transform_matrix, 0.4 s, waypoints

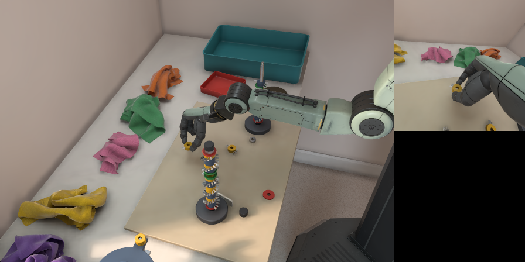R 495 -460 96, 35 3 -94, 9 -100 0, 12, tips 19 33 148, 21 76 150, 8 53 84, -13 49 75. Camera 879 333 960, -34 -65 -68, -86 50 -5
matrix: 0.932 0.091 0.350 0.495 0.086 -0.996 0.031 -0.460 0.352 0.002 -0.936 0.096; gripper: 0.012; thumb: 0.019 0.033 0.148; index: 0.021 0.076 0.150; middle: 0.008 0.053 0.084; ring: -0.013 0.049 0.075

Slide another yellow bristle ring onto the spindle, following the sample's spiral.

matrix: 0.927 0.106 0.359 0.426 0.101 -0.994 0.032 -0.464 0.360 0.006 -0.933 0.163; gripper: 0.001; thumb: 0.022 0.048 0.145; index: 0.023 0.062 0.146; middle: 0.008 0.053 0.079; ring: -0.013 0.050 0.070
